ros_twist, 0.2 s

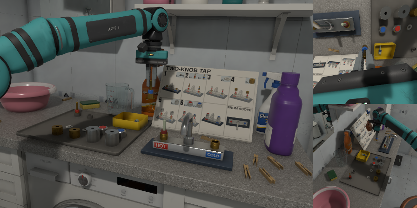R 734 -253 221, 1 1 -100, -25 97 0, 9. Camera -70 -622 381, 89 38 -26, 40 -91 4

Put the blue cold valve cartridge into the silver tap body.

twist: {linear: {x: -0.054, y: -0.265, z: 0.047}, angular: {x: 0.03, y: 0.04, z: -0.15}}
gripper: {position: 0.000}
